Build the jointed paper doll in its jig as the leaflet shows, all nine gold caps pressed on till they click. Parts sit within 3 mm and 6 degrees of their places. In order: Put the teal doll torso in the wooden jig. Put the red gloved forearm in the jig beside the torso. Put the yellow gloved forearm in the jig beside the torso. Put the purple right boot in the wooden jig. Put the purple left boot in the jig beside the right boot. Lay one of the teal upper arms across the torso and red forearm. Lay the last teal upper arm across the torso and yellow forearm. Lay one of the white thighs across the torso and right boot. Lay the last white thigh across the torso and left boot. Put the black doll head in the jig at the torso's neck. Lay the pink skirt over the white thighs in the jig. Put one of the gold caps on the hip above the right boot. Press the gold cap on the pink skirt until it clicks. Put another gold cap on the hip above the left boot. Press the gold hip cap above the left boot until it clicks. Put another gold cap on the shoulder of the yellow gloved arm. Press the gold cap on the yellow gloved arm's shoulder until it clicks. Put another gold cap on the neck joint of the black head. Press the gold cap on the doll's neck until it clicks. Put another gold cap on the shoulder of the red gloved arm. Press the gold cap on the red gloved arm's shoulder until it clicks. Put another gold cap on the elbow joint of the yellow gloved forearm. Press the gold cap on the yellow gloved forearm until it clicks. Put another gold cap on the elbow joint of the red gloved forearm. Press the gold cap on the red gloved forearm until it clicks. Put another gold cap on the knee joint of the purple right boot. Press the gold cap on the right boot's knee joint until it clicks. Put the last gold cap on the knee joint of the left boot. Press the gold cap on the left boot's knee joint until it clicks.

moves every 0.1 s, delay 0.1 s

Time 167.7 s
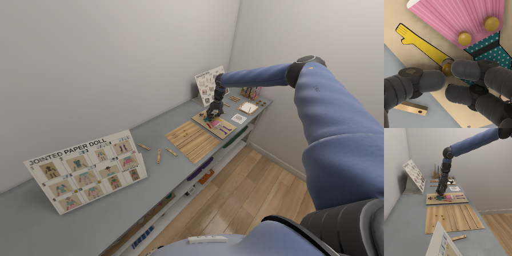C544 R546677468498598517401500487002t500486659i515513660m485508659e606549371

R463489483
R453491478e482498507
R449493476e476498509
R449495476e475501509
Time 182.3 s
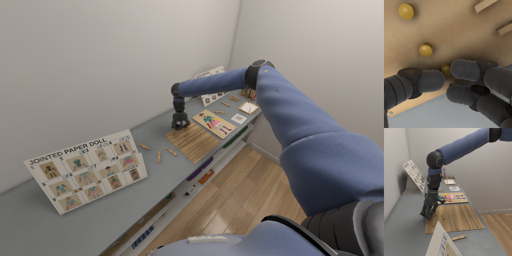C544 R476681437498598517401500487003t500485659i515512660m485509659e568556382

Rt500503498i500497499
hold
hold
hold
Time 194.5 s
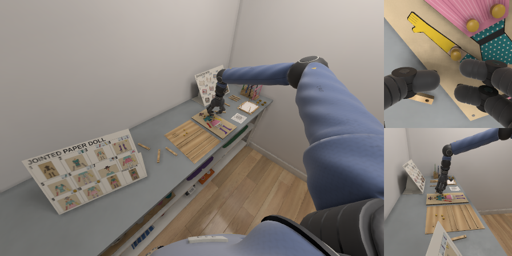C544 R545672469498598517401500487017t500480659i515520662m485518660e606548371

R451498471500498500500
R445498467500498500500
R445498466499498500500e479501508
R444499466499498500500e475500509
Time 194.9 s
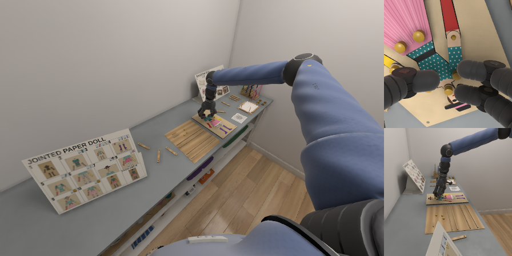C544 R526671458498598518401500484017t500480659i515519660m485518660e602548373

R444500466500498500500e474503509
R444501466500497500500e473507509
R444502466e470506509
R448504468499498500500e467507509
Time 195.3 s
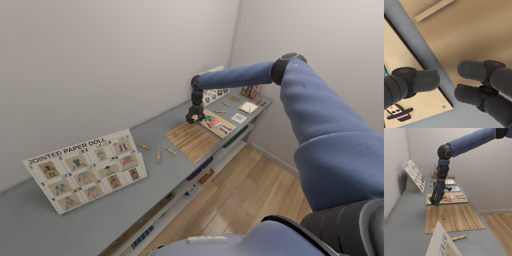C544 R502673444497598518402501481017t500480659i515519660m485518660e592549377

R453504471499498500500e471506507
R464505478500498501500
R477506486
R489504493
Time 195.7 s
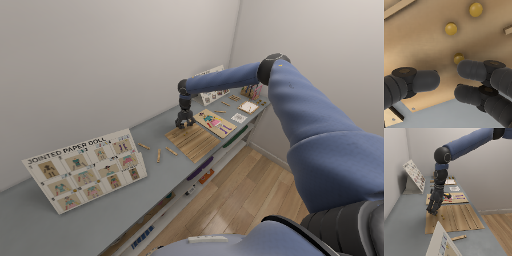C544 R484675433497598517402501478017t500480659i515519660m485518660e580550380

hold
hold
R500503499
R499506498
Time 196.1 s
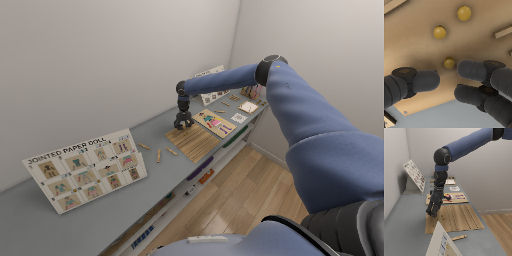C544 R482676432496598517402500478017t500480659i515519660m485518660e578551380

R499508498
R499506499
hold
R500499499
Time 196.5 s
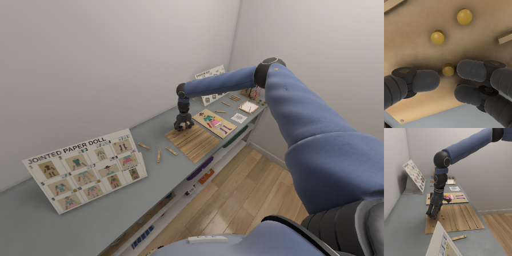C544 R482680432496598517402500478017t500480659i515519660m485518660e577553380

hold
hold
Rt500504500i500496500m500496500
Rt500505500i500495500m500495500
Ri500495500m500495500
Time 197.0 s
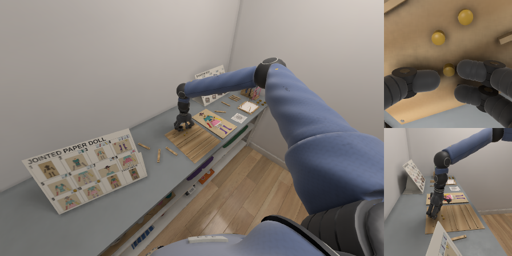C544 R482680432496598517402500478013t500482659i515517660m485517660e578553380

Rt500504500i500495500m500495500
Rt500504500i500495500m500495500
Rt500504500i500495500m500495500
Rt500500499i500499499m500500499
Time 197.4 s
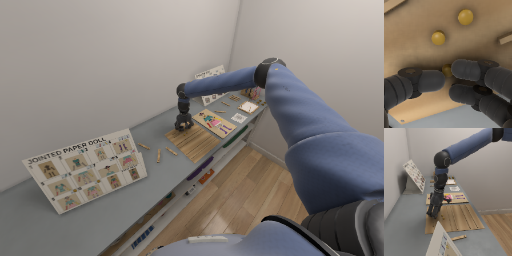C544 R482680432496598517402500478004t500486660i515513661m485511660e578553380

Rt500502498i500498498m500500499
Rt500502497i500497498m500500499
R499495499t500503498m500498500
R500491500
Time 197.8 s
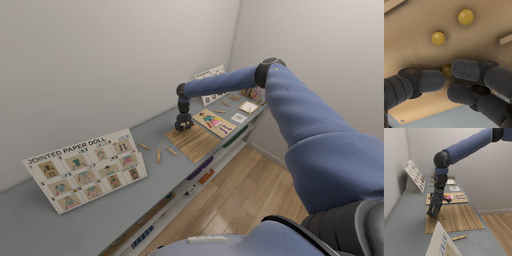C544 R482680432496598517402500478003t500486659i515513660m485510659e578553380

R506485503500498500500
R515481507500494500500i500496498e513487497
R529482513500488500500
R540486518500483500500
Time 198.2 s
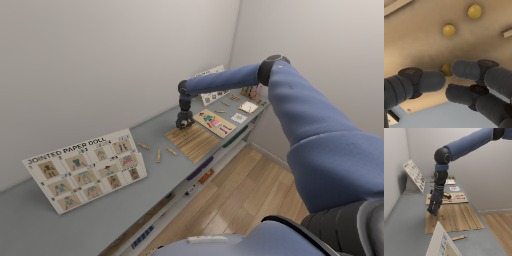C544 R486675434495598517403500474002t500486659i515513661m485508659e581549380

R546491521499481500500
R547495522499481500500e529493491
R546498523500482500500
R545500522501482500500
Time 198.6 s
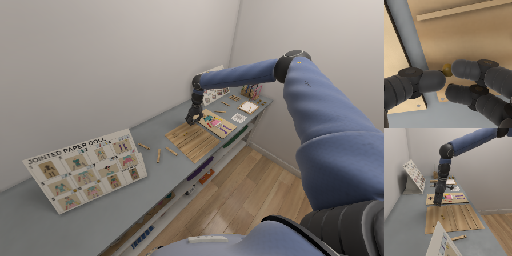C544 R504671443491599514414499449002t500486659i515513661m485508659e595545375

R542505519501483500500
R536507516500485499500
R524508511500490499500
R513508506
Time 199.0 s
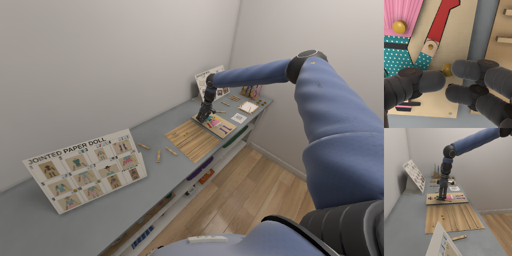C544 R522673451488599512430500429002t500486659i515513661m485508659e604545372

R505505501501499500500e498502501
Re498502501
R499497499
hold
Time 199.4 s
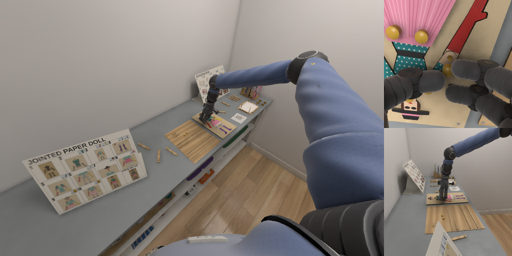C544 R526676453487598512433500426002t500486659i515513661m485508659e605546371

R500498499
R501498497
R502498496
R503498495
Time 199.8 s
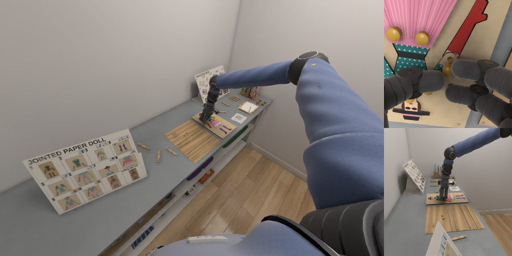C544 R526676453487598512432500426002t500486659i515513661m485508659e606546371

R503499494
hold
R500500498
hold
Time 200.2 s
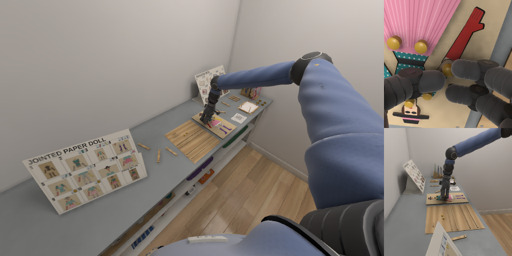C544 R528677451487598512432500426002t500486659i515513661m485508659e608546370

R499501499
hold
R500500498
hold
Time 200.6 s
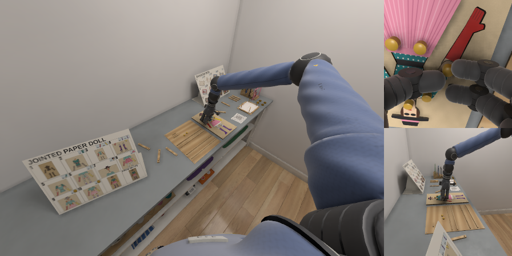C544 R528678451487598512432500426002t500486659i515513661m485508659e608547370

R499499499
hold
hold
hold
